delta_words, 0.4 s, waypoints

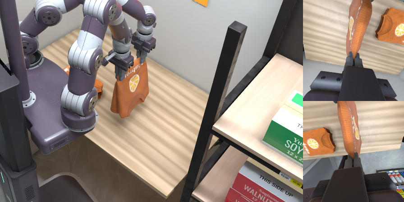R -19 1213 1267, 0 100 2, 81 1 -58, 8. L 66 1215 1385, -3 100 -3, -81 -1 58, 8. Base. Camera 1519, 7 73 68, 100 -9 0

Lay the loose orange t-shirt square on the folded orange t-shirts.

R left 11 up 3 away 2 tipright 1 close 2 L left 10 up 3 away 2 tipaway 0 close 3 B443572501
